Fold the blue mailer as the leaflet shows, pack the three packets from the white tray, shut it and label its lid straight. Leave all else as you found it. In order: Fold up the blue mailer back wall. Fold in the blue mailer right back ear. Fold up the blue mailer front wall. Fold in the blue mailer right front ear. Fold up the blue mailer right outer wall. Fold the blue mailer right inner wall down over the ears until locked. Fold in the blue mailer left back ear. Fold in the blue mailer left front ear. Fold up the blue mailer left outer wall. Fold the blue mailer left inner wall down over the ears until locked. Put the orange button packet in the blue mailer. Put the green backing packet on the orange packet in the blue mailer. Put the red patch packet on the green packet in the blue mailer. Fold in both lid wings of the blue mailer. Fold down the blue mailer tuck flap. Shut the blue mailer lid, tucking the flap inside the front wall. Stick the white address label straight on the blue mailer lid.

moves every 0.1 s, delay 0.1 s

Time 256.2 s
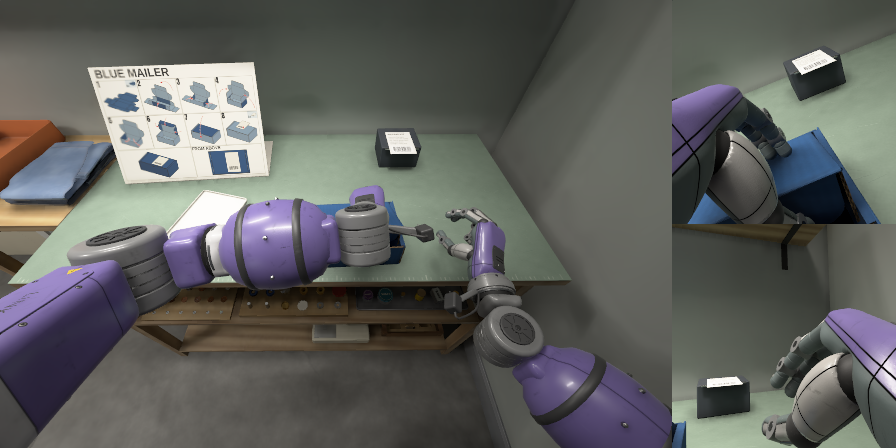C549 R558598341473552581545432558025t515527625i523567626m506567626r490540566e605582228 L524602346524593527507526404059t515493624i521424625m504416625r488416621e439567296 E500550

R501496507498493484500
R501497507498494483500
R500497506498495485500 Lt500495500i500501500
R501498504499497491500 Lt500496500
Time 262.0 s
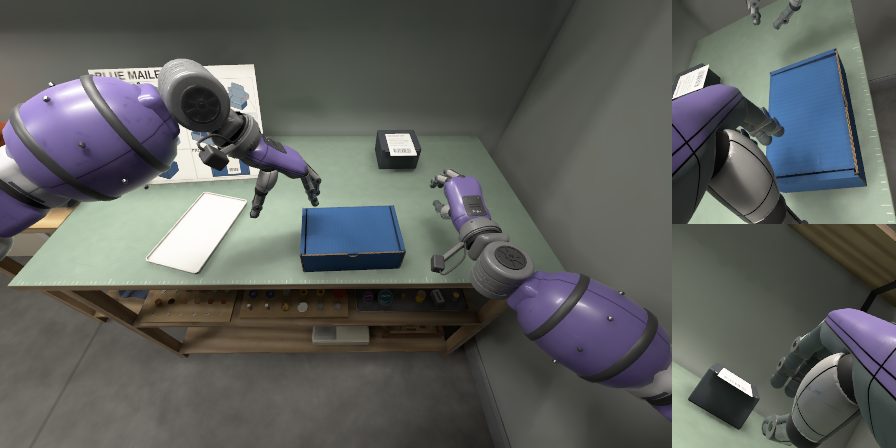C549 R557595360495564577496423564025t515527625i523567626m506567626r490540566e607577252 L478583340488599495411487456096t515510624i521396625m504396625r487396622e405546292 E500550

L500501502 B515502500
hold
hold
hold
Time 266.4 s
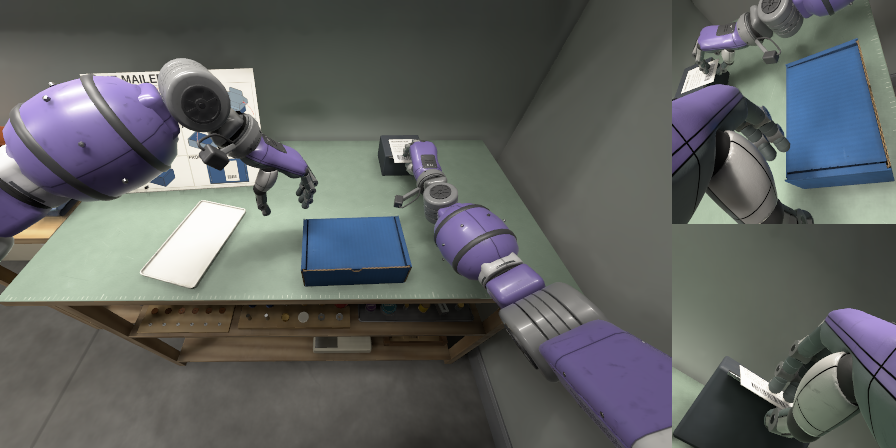C549 R551607407498564577498423564011t515534625i523560626m506560626r490540566e571581283 L478584340488599494411487456057t515489624i521417625m504417625r487416622e405546289 E500550

Rt500505500i500494500m500494500
Rt500505500i500493500m500494500
Rt500507499i500498499m500499499
Rt501507498i500496498m500496498
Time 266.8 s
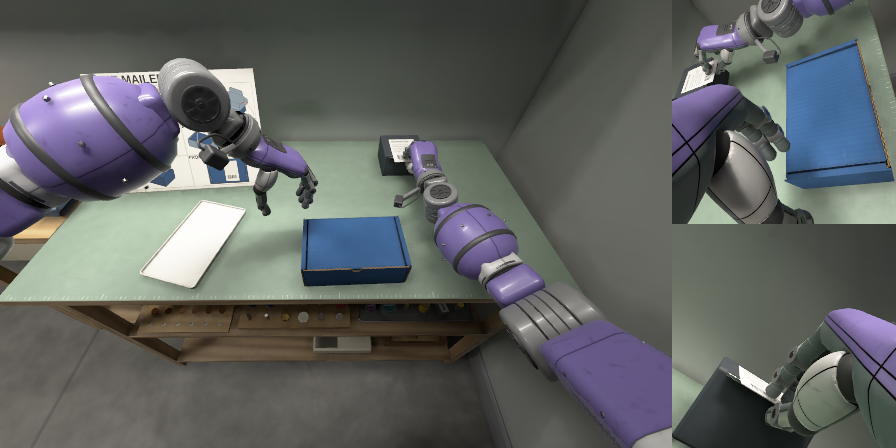C549 R551606407498564577498423564005t515536626i524555627m507556627r490540566e571581283 L478584340488599494411487456057t515489624i521417625m504417625r487416622e405546289 E500550

Rt501510496i499495497m499494496r500500498
Rr500500497
hold
Rt501507498i498494498m500493497r500500497
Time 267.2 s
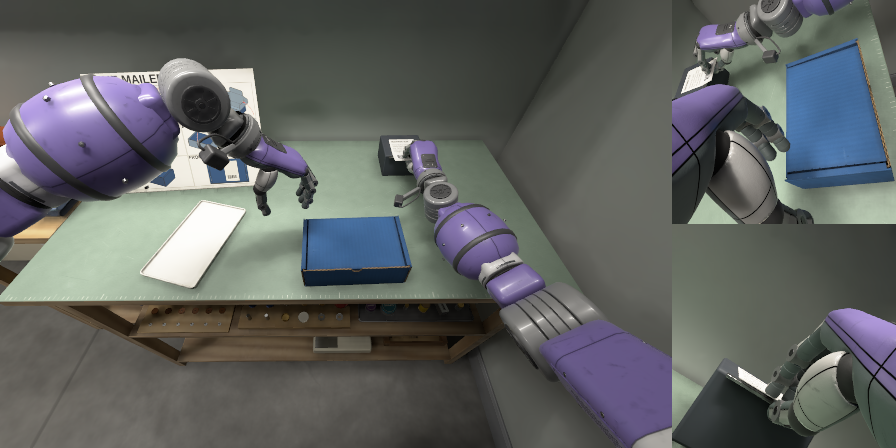C549 R551606407498564577498423564001t515540624i524555626m506556626r490540563e571581283 L478584340488599494411487456057t515489624i521417625m504417625r487416622e405546289 E500550

Rt501508498i498493498
Rt501509497i498492497m500492496r500501497
R500501499t501510497
R500497498t502511496i498491497m499491496r500501498
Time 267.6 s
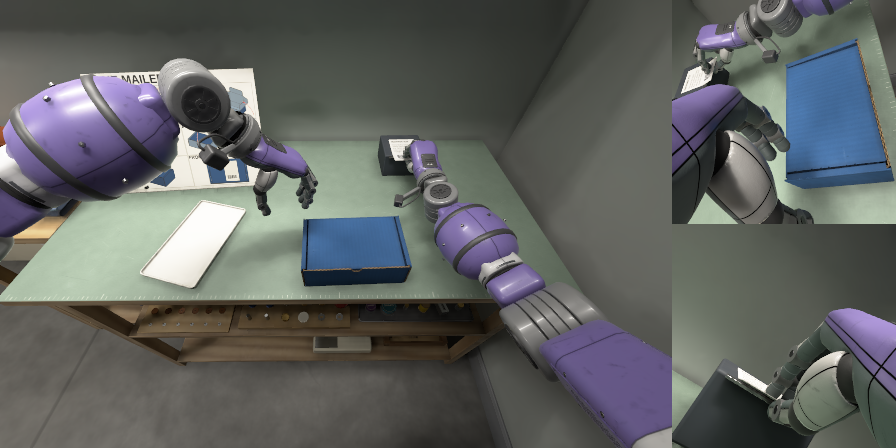C549 R551606407498563577499423563000t515541624i524555626m507555625r490541560e571581283 L478584340488599494411487456057t515489624i521417625m504417625r487416622e405546289 E500550

R500493495t502511496i498491496r500501498
R500488492t502511495i498490496m499491496r500501498
R500485489t502513495r500501498
R500484490
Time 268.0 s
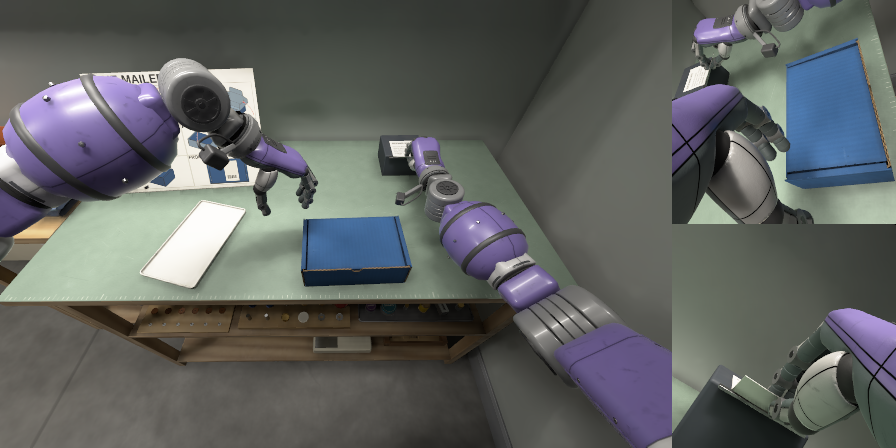C549 R551601404498564577499423564000t515541623i523552625m507552624r490542558e577581281 L478584340488599494411487456057t515489624i521417625m504417625r487416622e405546289 E500550

R500483490
R500482490
R500481489t502514495r500501499
R500481488e520490496
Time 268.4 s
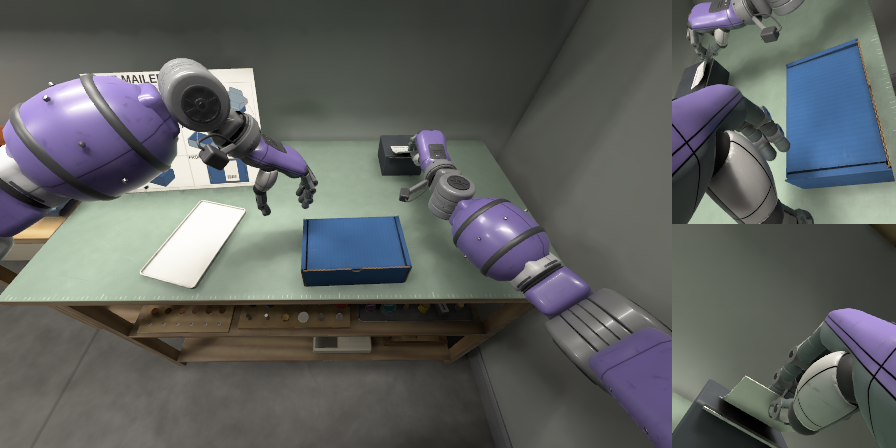C549 R551594399498564577498423564000t515541623i523552625m507552624r490543557e585578279 L478584340488599494411487456057t515489624i521417625m504417625r487416622e405546289 E500550

R501480487
R501479485
R500479484
R500478483
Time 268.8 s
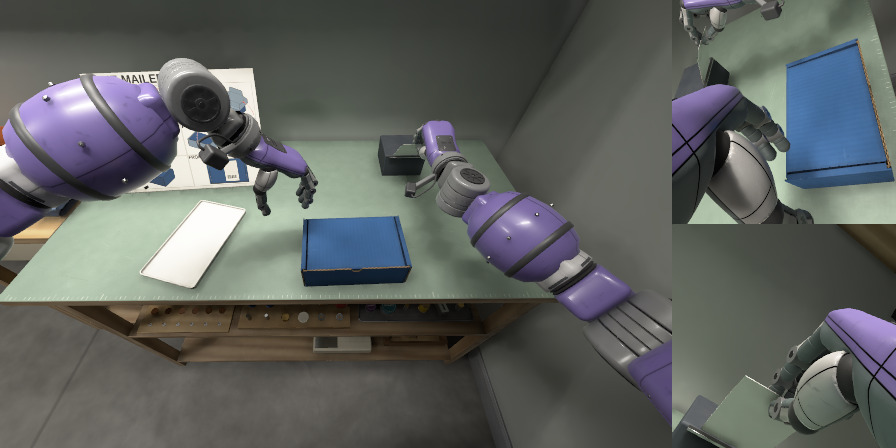C549 R552585393498564577499423564000t515541624i523552625m507552624r490544556e594574276 L478584340488599494411487456057t515489624i521417625m504417625r487416622e405546289 E500550

R500483487
R500492494
hold
hold
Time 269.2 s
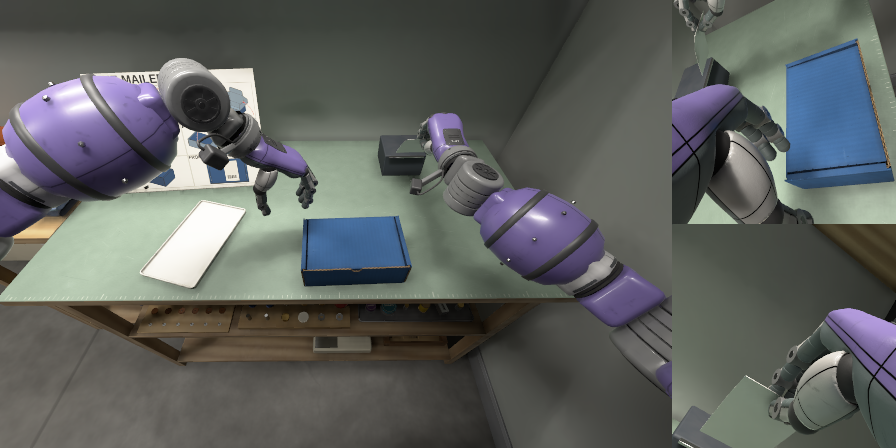C549 R552580389498564577498423564000t515541624i523552625m507552624r490544556e597572275 L478584340488599494411487456057t515489624i521417625m504417625r487416622e405546289 E500550

R490498482 L500502500
R478496464e508504486 L501503499
R473496457e507505485 L501504498
R473496457t501514495m499495498 L501504499500501500500
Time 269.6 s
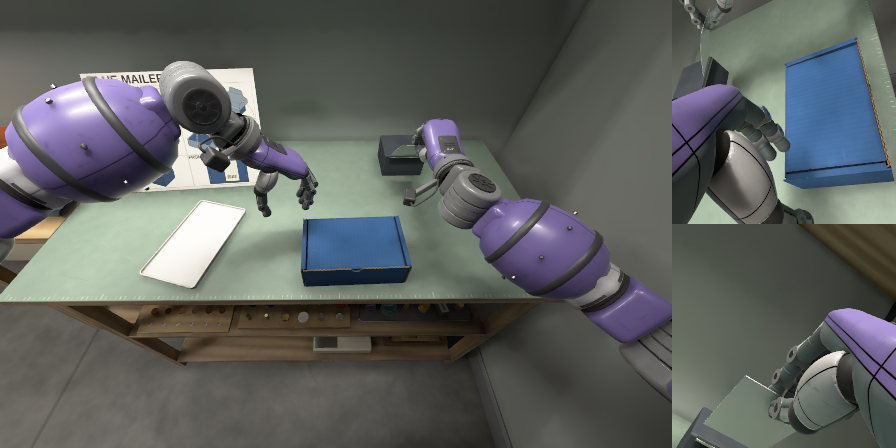C549 R544579377498564577498423564000t515541624i523552625m507552624r490544556e599574271 L479585340488599494411487456057t515489624i521417625m504417625r487416622e405546289 E500550

R473496457499500501500 L500505500
R473496458 L500504500
R472496457e496511490 L500504499
R473496456e493512492 L501504499
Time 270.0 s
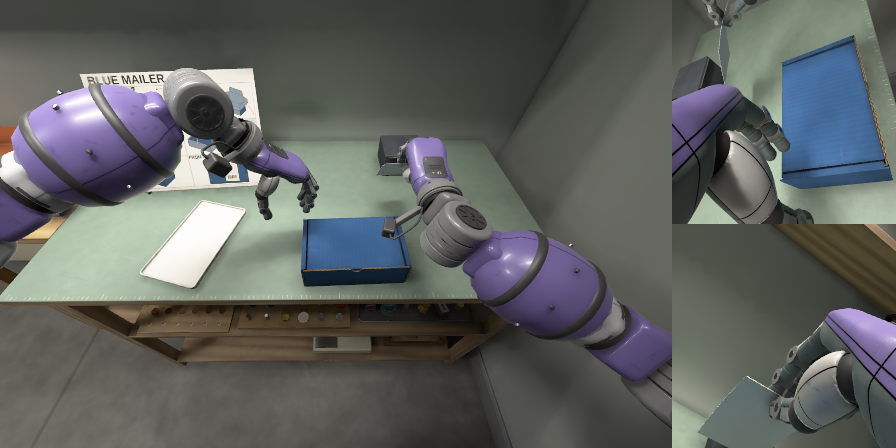C549 R533577359497565576499424565000t515542624i523552625m506553625r490544556e598578265 L479587340488599494411487457057t515489624i521417625m504417625r487416622e405547288 E500550

R473495458e490514492 L501504499500501500500
R473496458500499500500e486517492 L501505499
R473497458e483518491 L500504500
R475502463500500501500e481518491 L500505499
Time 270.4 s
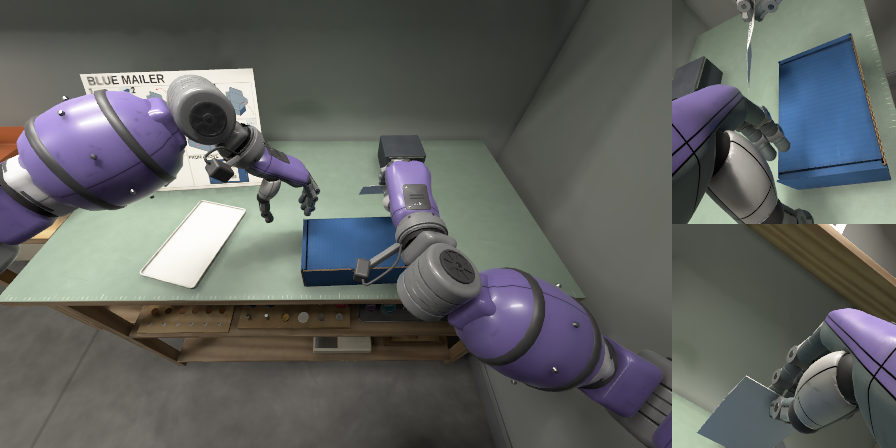C549 R522575340496564576498424564000t515542624i523552625m506553625r490544556e593585262 L479588339488599494410486458057t515489624i521417625m504417625r487416622e405548288 E500550

R482510478 L501504499
R490519493 L501505499500501501500
R497515501
hold
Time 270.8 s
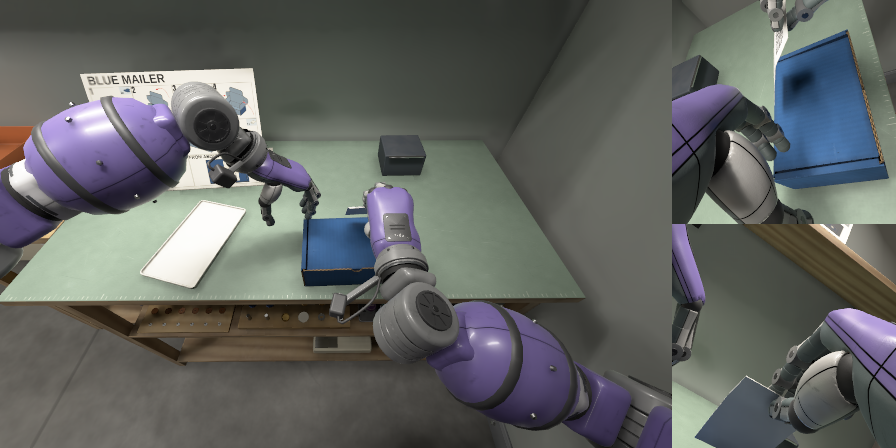C549 R517581335496564577499423564000t515542624i523552625m506553625r490544556e589589258 L479590339487599494410486459057t515489624i521417625m504417625r487416622e406548288 E500550

hold
hold
R500500500
hold
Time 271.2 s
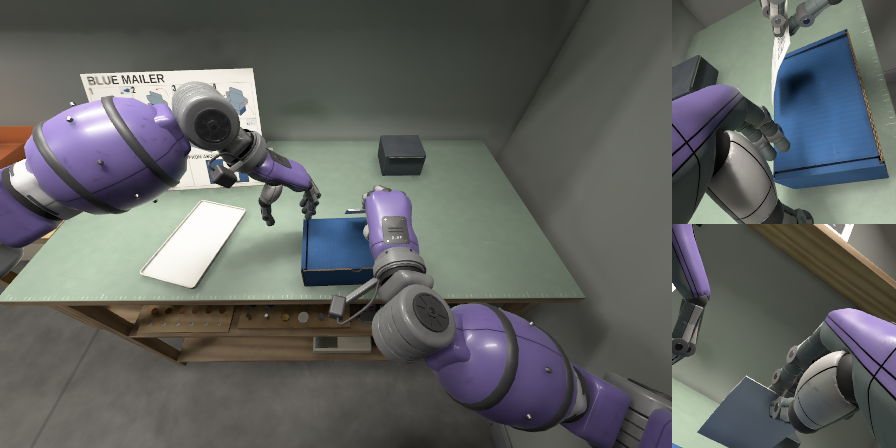C549 R517581335496564577499423564000t515542624i523552625m506553625r490544556e589589258 L479590339487599494410486459057t515489624i521417625m504417625r487416622e406548288 E500550

hold
L500499499
hold
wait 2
R500507502 L502502501
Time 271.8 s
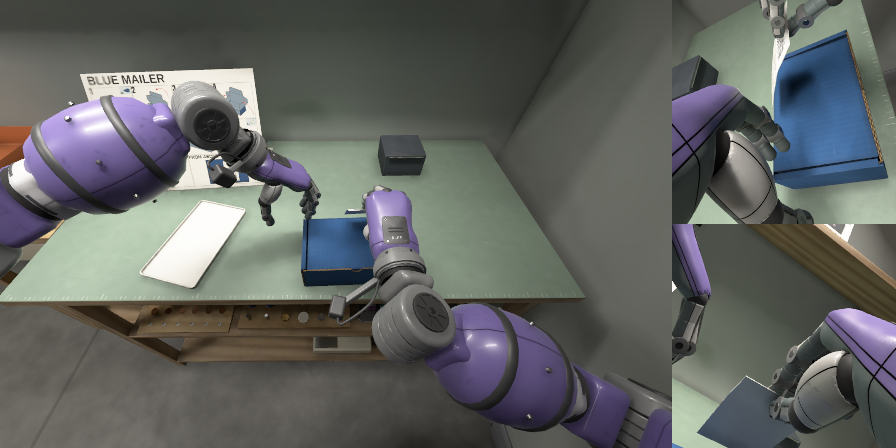C549 R517581335496564576499423564000t515542624i523552625m506553625r490544556e589589258 L479590339487599494410486459057t515489624i521417625m504417625r487416622e405548288 E500550

R499513503500501500500 L505503502
R499514502 L506504502
R500511500 L506503501
R500510497 L506503501
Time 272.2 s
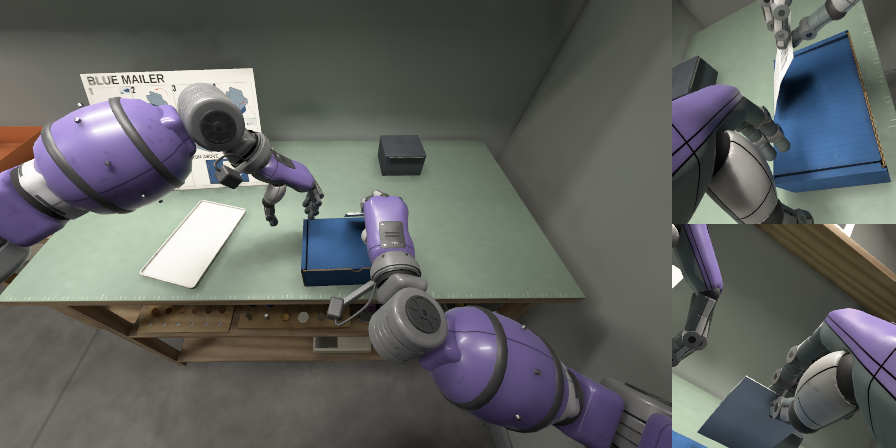C549 R517586335497564576500424564000t515542624i523552625m506553625r490544556e588590256 L481591339487599494410486459057t515489624i521417625m504417625r487416622e407549289 E500550

R500510494t500514494e503500496 L507503501
R500510492 L507504502
R501510491 L506503502
R500511491 L506503501
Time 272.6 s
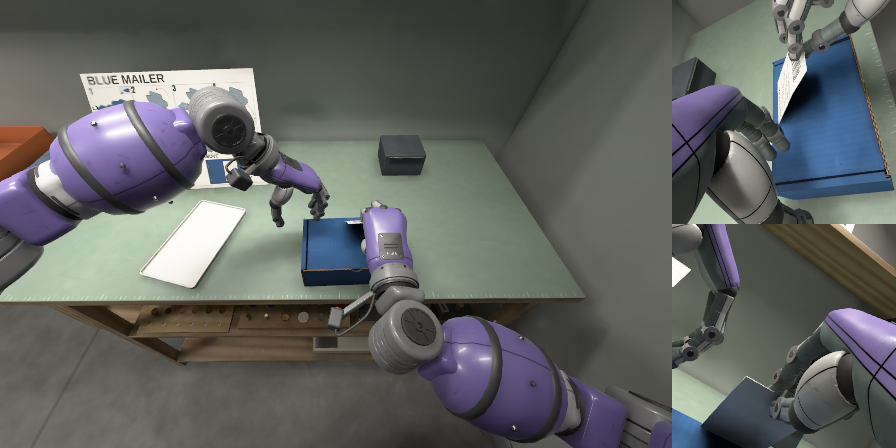C549 R517590333497564577500423564000t515542624i523552625m506553625r490544556e589591253 L484592340487599494410486459057t515489624i521417625m504417625r487416622e409550291 E500550

R500511492 L506503501
R500511492 L506504501
R501511492 L506504502
R501512493499500500500 L506503502
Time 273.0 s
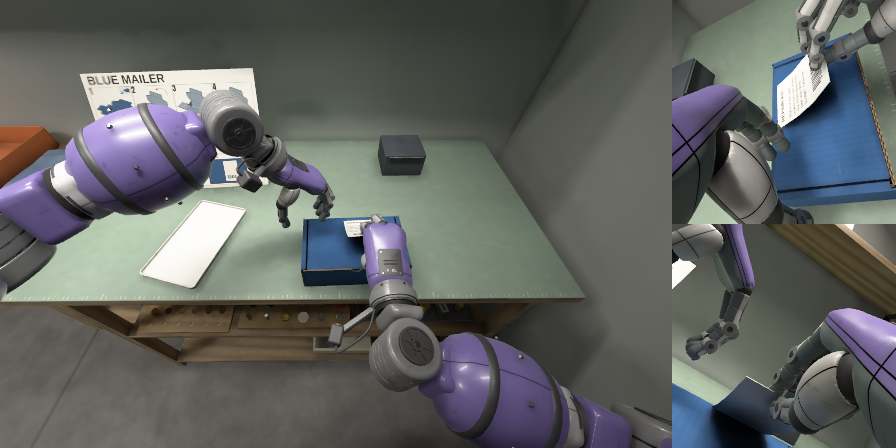C549 R517595329497564577500423564000t514542623i523552625m506553625r490544556e590591249 L487594341487599494410486459057t515489624i521417625m504417625r487416622e412551292 E500550

R500513495498500500500 L506503501
R500513495497500500500 L506503501
R500512495496500500500 L506503501
R500512497494500500500 L506503501
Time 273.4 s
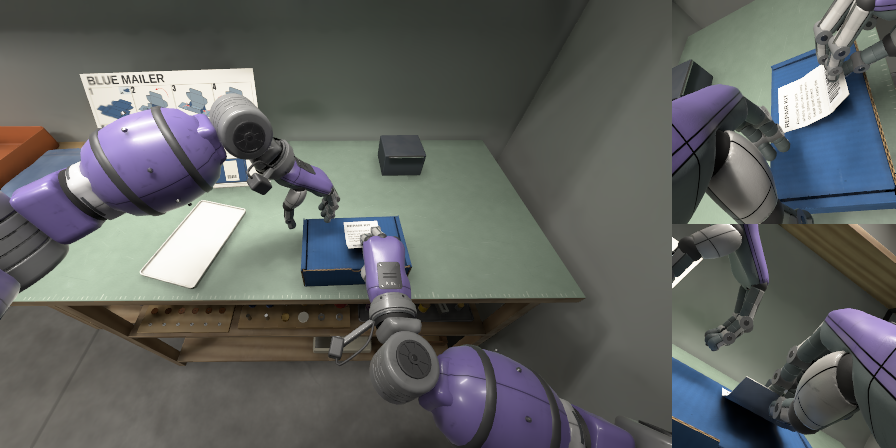C549 R517600326497567574500426567000t514542623i523552625m506553625r490544556e590592247 L489595341487599494410486459057t515489624i521417625m504417625r487416622e414552293 E500550

R500512498493500499500e500499502 L508503502
R500508498e501499503 L515504501
L523505500
L527505500
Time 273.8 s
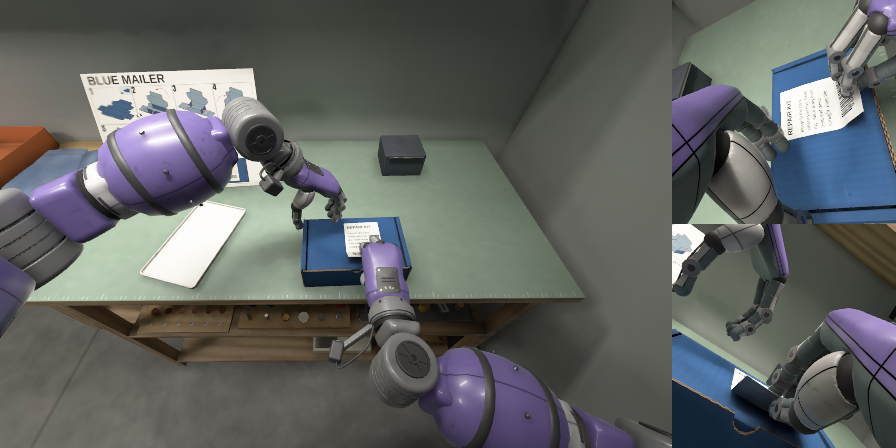C549 R517604325497572570499430572000t514542623i523552625m506553625r490544556e590592248 L494597342487599494410486459057t515489624i521417625m504417625r487416622e419553295 E500550

L528505500
L526506500
L523508500
L515510500
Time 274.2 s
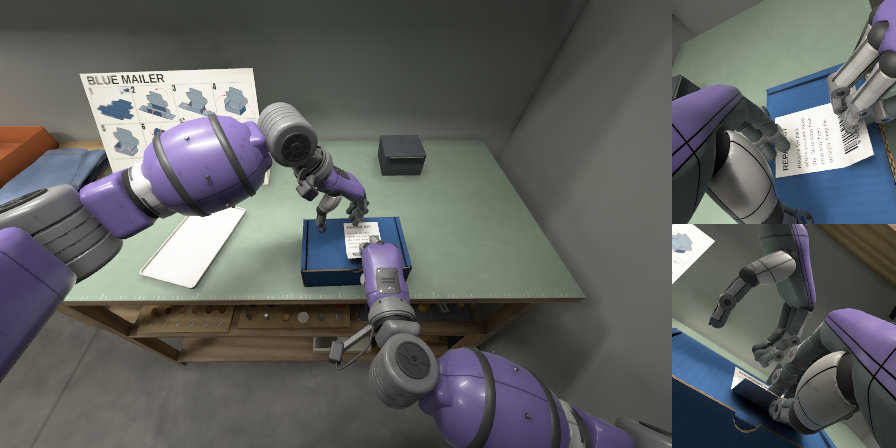C549 R517604325497572570499430572000t514542623i523552625m506553625r490544556e590592248 L506599342487599494410486459057t515489624i521417625m504417625r487416622e427555299 E500550

L508512500
L502511500
L502511500e500502499
L501509499
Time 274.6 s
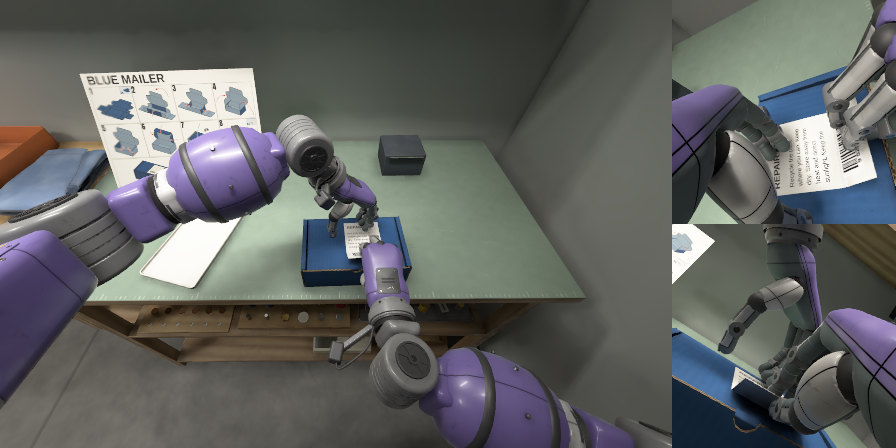C549 R517604325497572570499430572000t514542623i523552625m506553625r490544556e590592248 L509604342487599494410486459057t515489624i521417625m504417625r487416622e429557299 E500550

L500508497m500499501
L499510496
L499511495499500501500
L499511495
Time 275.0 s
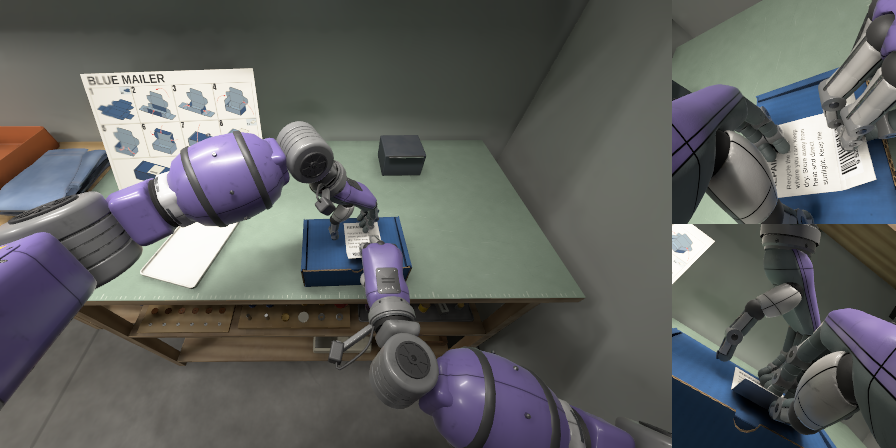C549 R517604325497572570499430572000t514542623i523552625m506553625r490544556e590592248 L510605342489599496410488458055t515489624i520419625m504419624r487416622e428557298 E500550

L499511495i501497501m500497501
hold
Li502496501m501496502
hold
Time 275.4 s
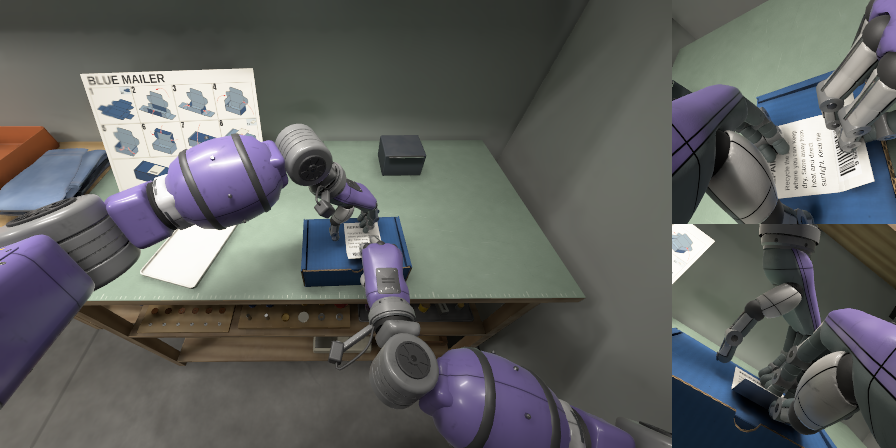C549 R517604325497572570499430572000t514542623i523552625m506553625r490544556e590592248 L510605342490599496410489458055t515489624i520419625m503419625r487416622e428558298 E500550

Li503495501
R501500502 Lm501496502
Li503495501m501495502
Li502495500
